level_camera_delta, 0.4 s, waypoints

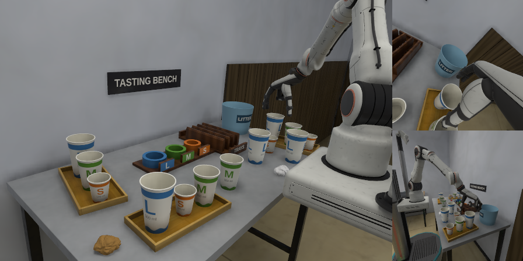R 431 297 1329, 0 100 0, -55 1 83, 128, tips 22 -9 177, 34 141 178, 9 141 178, -14 57 93, -30 55 84. Base. Camera 1271, 2 31 95, 100 -7 0

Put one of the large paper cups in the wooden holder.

R501520504500500500478t500512500i500488500m500488500r500501500l500500500 B500500500
